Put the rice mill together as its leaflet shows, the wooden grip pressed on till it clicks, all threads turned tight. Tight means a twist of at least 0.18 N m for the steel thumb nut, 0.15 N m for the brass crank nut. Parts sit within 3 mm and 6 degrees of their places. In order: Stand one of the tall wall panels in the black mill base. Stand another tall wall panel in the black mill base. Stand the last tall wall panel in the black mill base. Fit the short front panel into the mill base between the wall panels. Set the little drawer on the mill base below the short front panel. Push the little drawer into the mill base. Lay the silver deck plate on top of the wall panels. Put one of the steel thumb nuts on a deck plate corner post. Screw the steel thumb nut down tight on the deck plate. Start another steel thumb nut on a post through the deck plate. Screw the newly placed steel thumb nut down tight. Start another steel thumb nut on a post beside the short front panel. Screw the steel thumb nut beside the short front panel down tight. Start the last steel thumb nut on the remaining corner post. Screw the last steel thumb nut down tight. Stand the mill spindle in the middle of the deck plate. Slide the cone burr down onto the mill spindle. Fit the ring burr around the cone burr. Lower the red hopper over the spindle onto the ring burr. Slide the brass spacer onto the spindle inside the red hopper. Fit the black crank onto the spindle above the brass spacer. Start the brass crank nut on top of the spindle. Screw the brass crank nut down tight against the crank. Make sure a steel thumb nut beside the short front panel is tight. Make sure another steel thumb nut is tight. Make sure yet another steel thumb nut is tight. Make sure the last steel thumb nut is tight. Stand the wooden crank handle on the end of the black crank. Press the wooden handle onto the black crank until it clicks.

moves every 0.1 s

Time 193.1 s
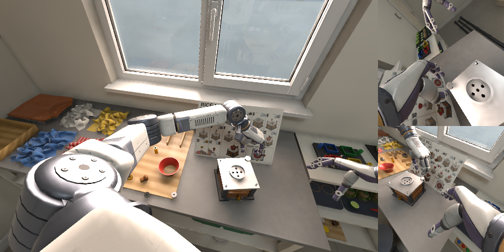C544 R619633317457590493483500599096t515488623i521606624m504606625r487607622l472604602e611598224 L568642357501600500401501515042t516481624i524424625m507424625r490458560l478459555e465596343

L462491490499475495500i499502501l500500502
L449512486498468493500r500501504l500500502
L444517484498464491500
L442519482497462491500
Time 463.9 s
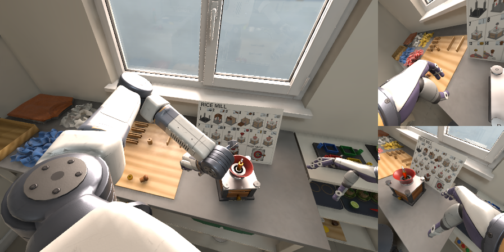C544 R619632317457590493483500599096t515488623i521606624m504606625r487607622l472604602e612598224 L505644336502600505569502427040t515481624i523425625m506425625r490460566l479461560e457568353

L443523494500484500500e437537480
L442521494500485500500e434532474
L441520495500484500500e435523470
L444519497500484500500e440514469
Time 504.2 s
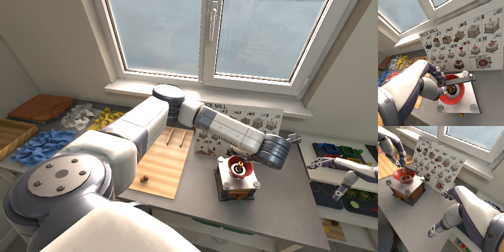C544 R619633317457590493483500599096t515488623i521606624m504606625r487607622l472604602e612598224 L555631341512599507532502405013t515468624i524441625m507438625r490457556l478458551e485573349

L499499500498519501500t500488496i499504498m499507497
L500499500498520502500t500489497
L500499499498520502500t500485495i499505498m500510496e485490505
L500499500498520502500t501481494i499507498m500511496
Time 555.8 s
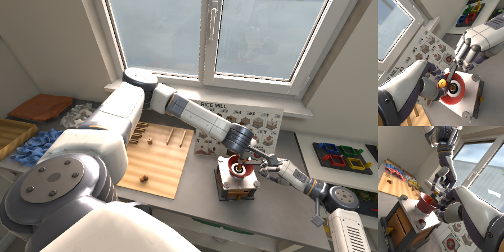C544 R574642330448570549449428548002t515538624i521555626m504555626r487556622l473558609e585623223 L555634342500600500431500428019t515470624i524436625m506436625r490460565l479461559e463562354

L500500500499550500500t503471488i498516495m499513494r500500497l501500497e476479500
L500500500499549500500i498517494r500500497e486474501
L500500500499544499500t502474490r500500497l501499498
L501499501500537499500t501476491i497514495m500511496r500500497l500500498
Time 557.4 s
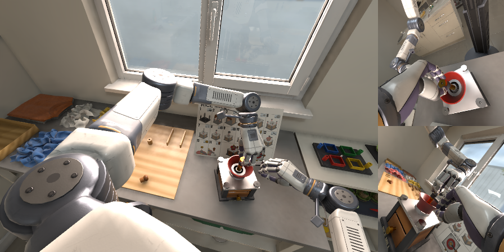C544 R574642330448570549449428548002t515538624i521555626m504555626r487556621l473558609e585623223 L555634342501600500491500600016t516468624i524437625m506437625r490457556l478458551e481563352

L500500499501561501500t498487496m500505498
Rr501501501 L500499500501562501500e550494482
L500499500501561501500
L500499500501560501500t498485496m501505498
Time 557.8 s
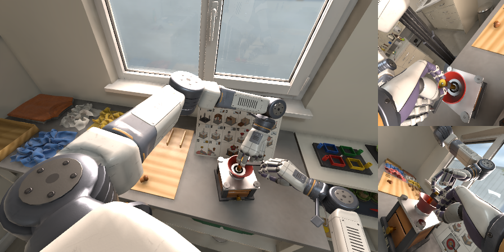C544 R574643330448570549449428548002t515538624i521555626m504555626r488556621l473558609e584623223 L555635342501600499564500577017t516469624i524437625m506437625r490457556l478458551e499562346

L500500500501545501500e522493489
L499499500501525501500
Rr499501501 Lt496486495i499508497m500503498
L499500501t494488496i499507498m500502499
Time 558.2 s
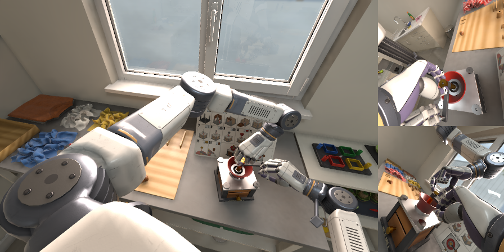C544 R574643330448570549449428548002t515538624i521555626m504555626r488556621l473558609e584623223 L555635341500600499589501545017t517469624i523437625m506436625r490457556l478458551e505561343

L500500501t495489496m500504498
Lt496487496m500506498
Rr499501500 Lt498492498i499503499m500504499
L500500500500499500500t500499500i500501500m500501500
L500500501500489499500t500502500i500498500m500498500
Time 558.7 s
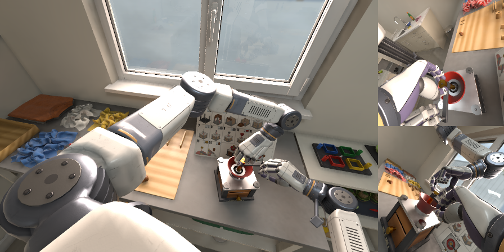C544 R574643330448570549449428548002t515538624i521555626m504555626r487556622l473558609e585623223 L555635342499600500589501545018t515470624i523437625m506436625r490457556l478458551e505561343

L499500501500470499500t500504500i500496500m500496500
L499500501500453500500i500496500m500496500e477505511
Rr501500500 L499501501500445500500i500497500
L499500501500444500500t500502500m500499500r500502502l500501502
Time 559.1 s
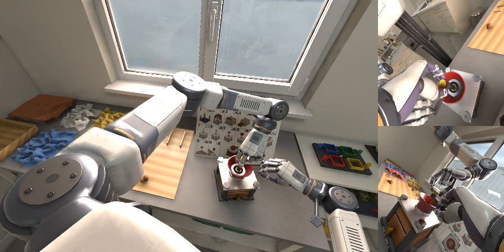C544 R574643330448570549449428547002t515538624i521555626m504555626r487557622l473558609e584623223 L555635342500600500555500583026t515473624i524433625m506431625r490457556l478458551e498563347

L499500500500444500500t500502500i500498500r500501504l500501503e454502516
L499499499500444500500r500503504l501502506
L499500499500443499500r500501505l500501504e448496514
L499499499500453499500r500500504l500500503
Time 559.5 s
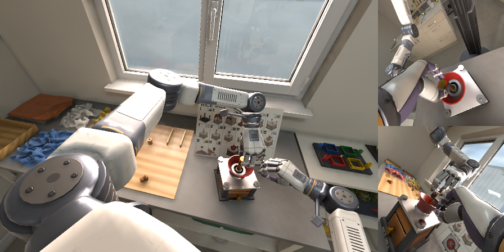C544 R574642330448570549449428548002t515538624i521555626m504555626r488556622l473558609e585623223 L555634342499600500494500600029t515475624i524431625m506431625r490459560l478460555e480562352

L499499500500472499500m500499500r500500504l500500502
Lr500500502
Lr500500502
Lr500500502l501500501
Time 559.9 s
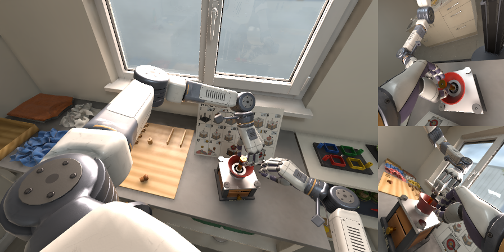C544 R574642330448570549449428548002t515538624i521555626m504555626r488556622l473558609e585623223 L555633342500600500461500592029t515475624i524431625m506430625r490459564l478460558e473561354

Lt500496500i500503500m500504500l501501502
L500500500500501500500t500495500
L499500500500502500500i500503500m500504500
L500501500t500496500i500503500m500504500
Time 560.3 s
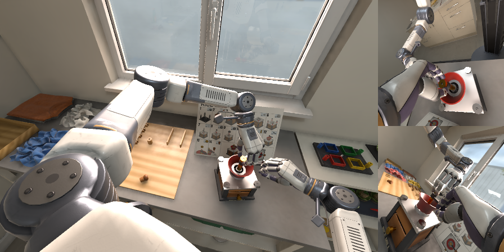C544 R574642330448570549449428548002t515538624i521555626m504555626r488556622l473558609e585623223 L555633342500600500462500592022t515471624i524434625m506434625r490460566l479461560e474561354

L500501500500502500500t500496500i500503500m500505500
L501501500500503500500t500501500i500503500m500499500
L500500500500504500500t500499500i500499501m500501500
L500500500500514500500t501483495i499505499m500507497r500500498l500500499
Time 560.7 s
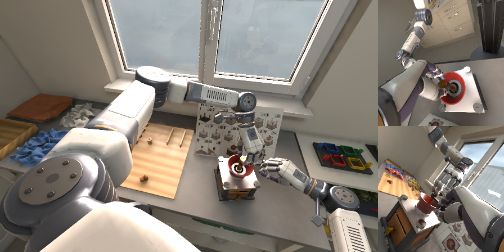C544 R574642330448570549449428548002t515538624i521555626m504555626r488556622l473558609e585623223 L555633342500600500465500594021t515472625i524436625m506435625r490460566l479461560e474561353

L500500500500525500500t503469488i498512495m499514494r500500497l500500497
L501500500500534500500t503469487i498514494m499516493l501500497e532501493
L501500500500535500500t501469486i498516494m499516493r500500497
L501500500500525500500t499466483i498517494m500518491r500500497l501499497
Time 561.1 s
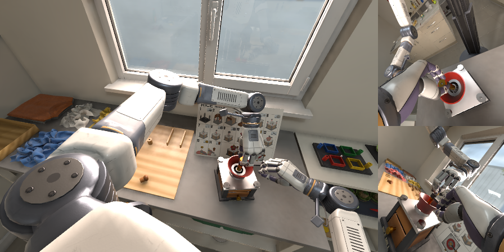C544 R574643330448570549449428547002t515538624i521555626m504555626r488556621l473558609e584623223 L555635342500600500502500600015t521467624i524437624m505437625r490460563l479461557e484563351

Rr499500500 Lt498463480i497519492m500519490
Lt496464482i497519493m500518491r500500497l500500498
Lt495467484i496518493m501517492r500500497l500500498
Lt495470486i496517494m502516493l500500498
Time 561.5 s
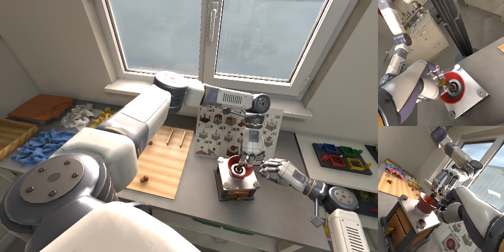C544 R574643330448570549449428548002t515538624i521555626m504555626r487556621l473558609e585623223 L555635342500600500512500599013t520466623i525437625m503438624r491460559l479461554e487564350

L501499499500506500500t494474488i497514495m502514494r500499497l500499498
L501500499500518500500t493476490i498512496m501513494
Rr500501501 L500500500500523500500t493479491i498511496m501512494l500499499
L500500500500516501500t493481492m501510495r499499499l500499499
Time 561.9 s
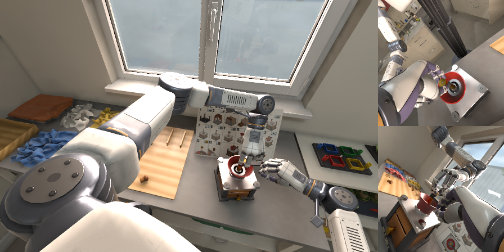C544 R574643330448570549449428547002t515538624i521555626m504555626r487555621l473558609e585623223 L555635342501600500525500597014t519466624i525436625m505438625r491459557l479460552e491564349

Lt493482493m501509496e507496498
Lt494478492i497512496m501510496r499498499l500499499
Rr500501500 Lt495473488i497514495m501512494
Lt496471487i497515495m501513494
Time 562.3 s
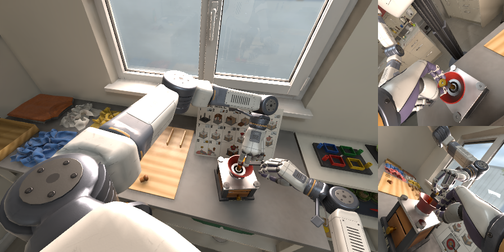C544 R574642330448570549449428547002t515538624i521555626m504555626r487556622l473558609e585623223 L555634342500600500534500594015t517467624i525437625m505438625r490458556l478458551e493563349

L500499499500502500500t496472488
L500499500500512500500m500513494
L500499500500523500500
L500500500500521500500t496473489i496513496m500512495
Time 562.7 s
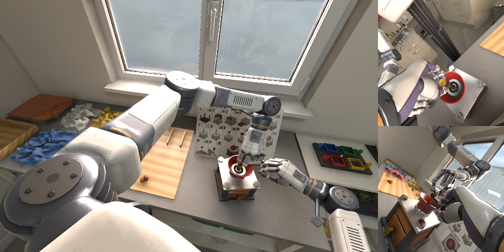C544 R574642330448570549449428547002t515538624i521555626m504555626r488556621l473558609e585623223 L555634342500600500546500589015t516467624i525437625m506438624r490457556l478458551e496563347

Lt496475489m500511495
L499500500500503500500t495476490m501510496
Lt495477491i497513495m501509496
hold
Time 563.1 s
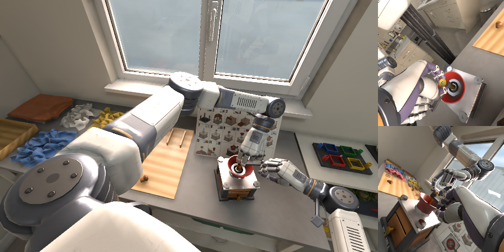C544 R574642330448570549449428547002t515538624i521555626m504555626r488556621l473558609e585623223 L555634342500600500554500584015t517468624i524436625m505438625r490457556l478458551e497563347

Lt494478491
L500500499500501500500t494476491
L499500500500509500500t495475490i498514496m501510496
Rr500501501 L499500501500521500500t495474489i497515495m500511495e512496495
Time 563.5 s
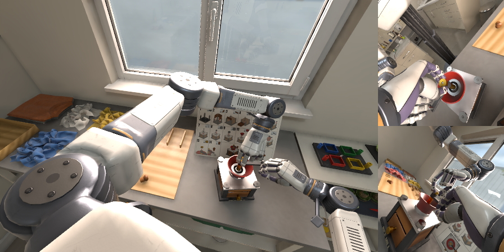C544 R574642330448570549449428547002t515538624i521555626m504555626r488556621l473558609e585623223 L555634342500600500556500583016t516468624i524436625m506438625r490457556l478458551e498563347

L499500501500523500500
L500500500500515500500
hold
hold
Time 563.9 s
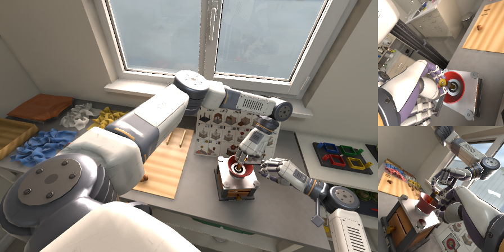C544 R574642330448570549449428548002t515538624i521555626m504555626r488555622l473558609e585623223 L555634342500600500572500569015t516468624i524436625m505439624r490457556l478458551e501561345

Rr499502501 L499500500500503500500
L499500501500516500500
Rr499503501 L500500501500528500500
L500500501500525500500e512493495
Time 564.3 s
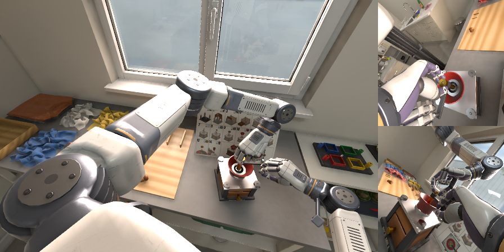C544 R574642330448570549449428547002t515538624i521555626m504555626r488556622l473558609e585623223 L555634342500600500583500556015t517468624i524435625m505440624r490457556l478458551e503561344

Rr499502500 L500500500t494474489m501509496
Lt503477491i497519494m501508497
Rr500500499 Lt512482494i498514496m500508497
Rr501499500 Lt513488497i498512497m500506498
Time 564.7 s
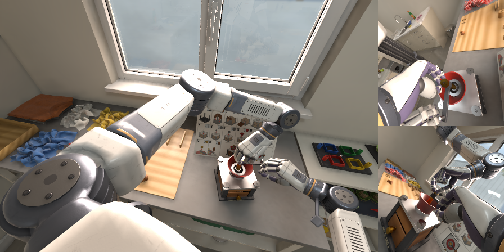C544 R574642331448570549449428547002t515538624i521555626m504555626r487557622l473558609e585623223 L555634342500600499588500547002t504457620i524437625m506444623r490457556l478458551e505560344

Rr501499500 L500499505501500500500t512492498i499510497m500503498
L500500505t511496499i499508497m500500499r500500501l500500501
L500500504500499500500t510506502i499501499m500493501r501503503l500500503
L500500503500497500500t509516503i499495499m501486502r501503506l501501505
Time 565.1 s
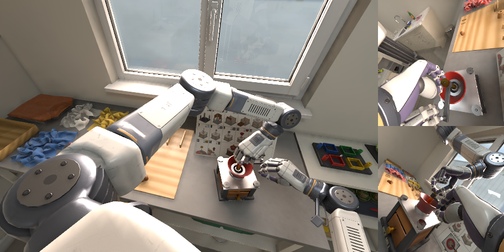C544 R574642331448570549449428547002t515538624i521555626m504555626r488556622l473558609e584623224 L555634342500600500589500546004t506459621i525436625m506444623r490457556l478458551e504560344

Lt509518504i499494500m501486503r500501505l501502505
L500501502500497500500t508515502i500494500m500490501r500500504
L501501499500497499500t503507501i500497500m500496500
Lt500501500m500499500r500500502l500500502
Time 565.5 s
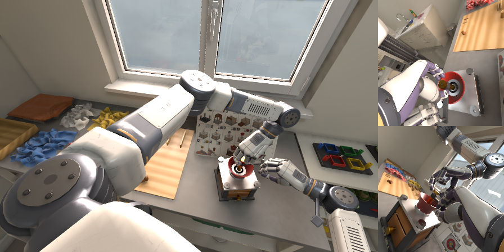C544 R574642330448570549449428548002t515538624i521555626m504555626r488556622l473558609e585623223 L555634342500600500587500550035t516479624i524429625m506429625r490460563l479460557e505560343

L501500497500497500500r500500502
L501500499500484500500l500500502
L501500500500466500500r500500502
L500500502500452500500l500501501
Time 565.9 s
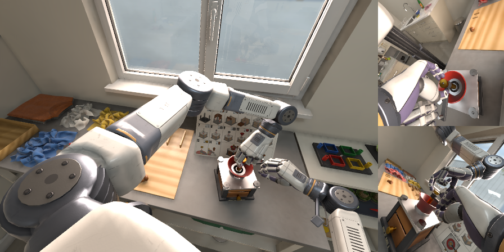C544 R574642331448570549449428547002t515538624i521555626m504555626r488556622l473558609e585623223 L556634341500600500575500566034t515478624i524429625m506429625r490460565l478460559e502562345

L500500502500447500500e468504514
L499500501500447500500
L500499501500447500500
L500499500500447499500e451499514
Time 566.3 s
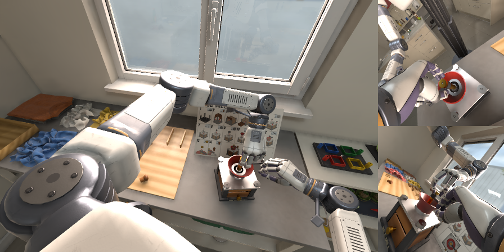C544 R574642330448570549449428548002t515538624i521555626m504555626r488556622l473558609e585623223 L556634342499600500515500599034t515478624i524429625m506429625r490460566l478461560e489563350

L500500501500447499500
L499500500500461499500
L499500500499480499500
hold
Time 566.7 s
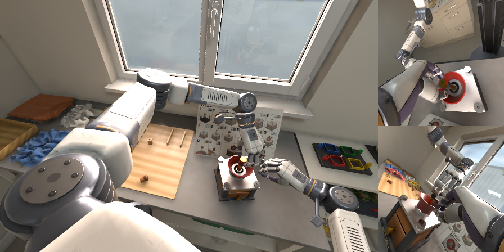C544 R574642330448570549449428547002t515538624i521555626m504555626r488556622l473558609e585623223 L556634342500600500463500593034t515478624i524429625m506429625r490460566l478461560e475563353

hold
hold
L500501500t500492500i500507500m500508500
L500501499t500495499i500501500m500503499
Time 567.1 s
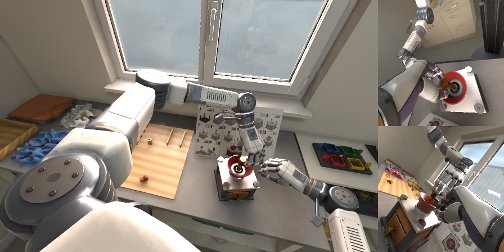C544 R574642330448570549449428548002t515538624i521555626m504555626r488556622l473558609e584623223 L556634342500600500463500593031t515476624i524430625m506430625r490460566l478461560e474563353

L501502499t502480495i499509498m499509497r500500498l501500498
Lt500496500i500504500m500505500r499500500l501500500
Lt499505501i500502501m500503501r500500501
Lt500499500i500499500m500499501r500500501l500500501
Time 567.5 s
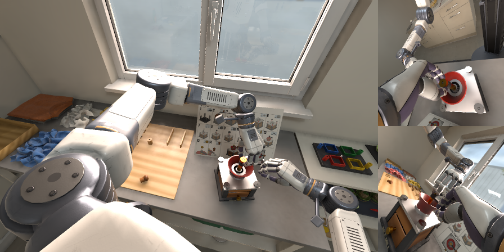C544 R574642330448570549449428548002t515538624i521555626m504555626r488556622l473558609e585623223 L556635342500600500463501593020t515471624i524434625m506438625r490460566l479461559e475563353

Lt502478492i499508497m500507496r500500498l500500499
Lt505460482i498519493m499517491r500500497l500500497
Lt506456476i497523491m499520490r500500497
Lt505459477m499517491r500500497l501499497
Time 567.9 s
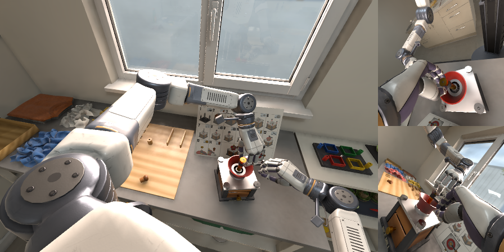C544 R574642330448570549449428548002t515538624i521555626m504555626r488556622l473558609e585623223 L556635342500600500463500593014t516467623i524435625m506441623r490460563l479461557e475563353

Li496524491m499517492r500500497
Lt505461478i497523491m499516492r500500497l501499498
Lt504463481i497522492m500514494r500500497l500500498
Lt503469485i497519493m501503499l500500498
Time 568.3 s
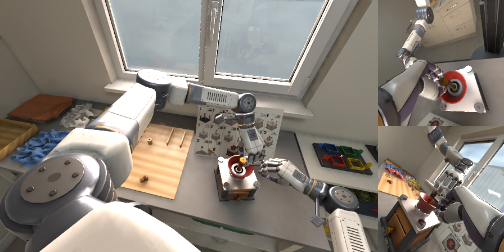C544 R574643330448570549449428548002t515538624i521555626m504555626r488556622l473558609e585623223 L556635342500600500463500593009t516465623i524434625m505448621r490460560l479460554e475563353

L500500497501501500500t502473488i497517494m501499500r500499497l500500498
L500500497501513500500t501480492i498514496m501496502l500499498e512499498
L500500497500527501500t500483494i498512496m501495502
L500500497499527501500t499485495i498512497m501495503r499499499l500499499
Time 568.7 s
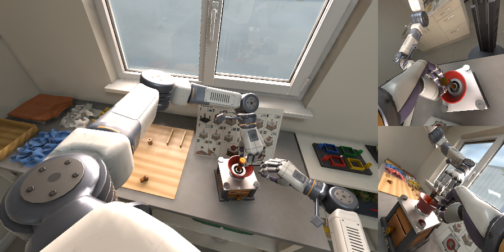C544 R574643330448570549449428547002t515538624i521555626m504555626r488556622l473558609e585623223 L557635342500600500477500597011t518466623i524432625m505447621r490459557l479459552e479564352

Lt498485495i498515496m501494503l500499499
Lt498482493i498517495m500496502r500499499
Lt503487496i498513496m500504498r500498499
Lt504491497i498510497m500503498
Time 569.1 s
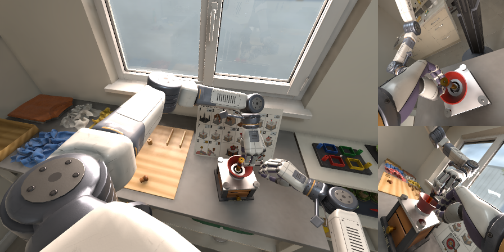C544 R574643330448570549449428548002t515538624i521555626m504555626r488556622l473558609e584623223 L556635342500600500489500599010t512464622i524435625m506443623r490458556l478458551e482565352

Lt505486495i498513496m500504498
Lt506483494
L500500499501509500500t506480493i498515495m500504498e509497499
L499500499501524500500t507478492i498517494m500505498
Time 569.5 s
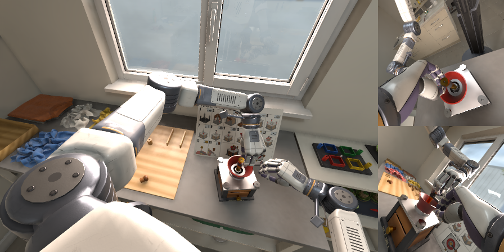C544 R574643330448570549449428547002t515538624i521555626m504555626r488556622l473558609e584623223 L556635342500600500492500600009t512464623i523435625m506446622r490457556l478458551e483564351

L499500499500528500500i498518494
L499500500499518500500t506480492m500501500
Lt504484494i499514496
L497500501500501500500t502488496i499512497m500497502
